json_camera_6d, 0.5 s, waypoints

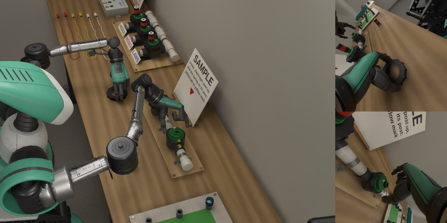R 33 60 1678, 18 96 19, 93 -23 27, 52, tips 15 1 124, 15 92 125, 6 45 68, -10 41 60, -22 40 55. L -227 -88 1972, -3 73 69, -27 -67 69, 84, tips 15 0 124, 23 -98 126, 6 -100 125, -10 -41 64, -21 -40 58. Base. Camera 1317, 3 -72 -69
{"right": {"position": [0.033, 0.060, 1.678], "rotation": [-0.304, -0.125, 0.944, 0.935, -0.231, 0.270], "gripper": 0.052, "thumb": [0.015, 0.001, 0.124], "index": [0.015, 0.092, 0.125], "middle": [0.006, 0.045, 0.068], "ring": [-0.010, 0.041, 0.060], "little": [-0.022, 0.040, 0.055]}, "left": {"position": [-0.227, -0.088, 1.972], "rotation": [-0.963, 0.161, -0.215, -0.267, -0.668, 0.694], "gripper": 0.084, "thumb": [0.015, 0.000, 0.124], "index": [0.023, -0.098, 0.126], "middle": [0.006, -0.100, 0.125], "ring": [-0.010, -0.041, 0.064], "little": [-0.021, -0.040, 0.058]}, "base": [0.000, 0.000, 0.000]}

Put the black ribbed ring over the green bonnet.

{"right": {"position": [0.022, 0.044, 1.578], "rotation": [-0.428, -0.110, 0.897, 0.867, -0.330, 0.373], "gripper": 0.057, "thumb": [0.015, -0.002, 0.124], "index": [0.015, 0.095, 0.125], "middle": [0.006, 0.044, 0.073], "ring": [-0.010, 0.040, 0.065], "little": [-0.021, 0.039, 0.059]}, "left": {"position": [-0.218, -0.120, 1.927], "rotation": [-0.929, 0.232, -0.289, -0.370, -0.647, 0.667], "gripper": 0.068, "thumb": [0.016, -0.025, 0.124], "index": [0.023, -0.088, 0.128], "middle": [0.006, -0.086, 0.125], "ring": [-0.010, -0.041, 0.059], "little": [-0.021, -0.039, 0.054]}, "base": [0.000, 0.000, 0.000]}
